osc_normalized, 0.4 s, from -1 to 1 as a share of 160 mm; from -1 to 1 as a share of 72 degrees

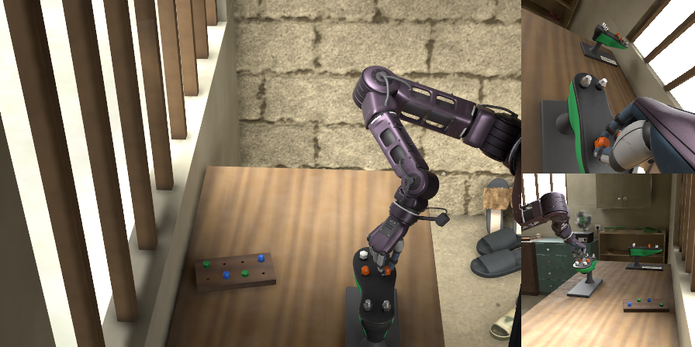R 442 -121 169, -1 1 -100, 100 5 -1, 3, tips 13 28 104, 14 51 106, 6 38 53, -9 35 47, -18 34 43. Base. Camera 1427 904 1451, -44 -68 -59, -83 56 -3

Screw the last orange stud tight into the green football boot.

[-0.001, 0.000, -0.001, -0.004, 0.002, -0.701, 1.00, 0.000, 0.000, 0.000, 0.000, 0.000, 0.000, 0.000, 0.000, 0.000, 0.000, 0.000, 0.000, 0.000, 0.000, 0.000, 0.000, 0.000, 0.000]
